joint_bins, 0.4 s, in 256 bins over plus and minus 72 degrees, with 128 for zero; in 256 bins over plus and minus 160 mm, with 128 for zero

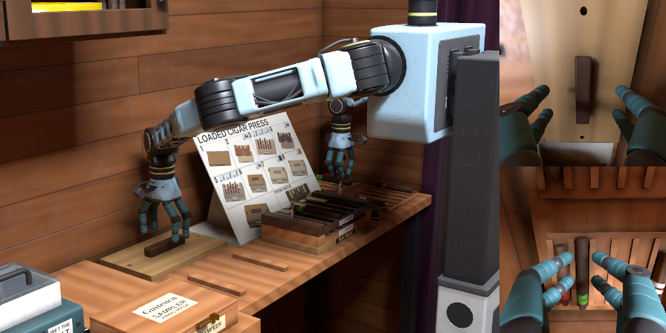R joints 72 57 -103 59 97 -61 -88, 503 -473 41, -1 0 -100, 1 100 0, 23, tips 19 -20 131, 19 20 131, -19 20 131, -19 -20 131. L joints 74 40 -99 65 -94 67 26, 552 293 57, 0 0 -100, 100 -1 0, 85, tips 19 51 131, 19 -51 131, -19 -50 131, -19 51 131. Torso joints 863. Base. Camera -542 1417 617, 58 -78 -25, -80 -60 -1

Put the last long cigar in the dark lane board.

124 124 129 121 130 126 125 33 128 130 128 128 127 128 128 127 128 128 130 128 128 128 128 129 128 128 128 195 128 128 128 128 128 128 128 128 128 128 128 128 128 128 128 128
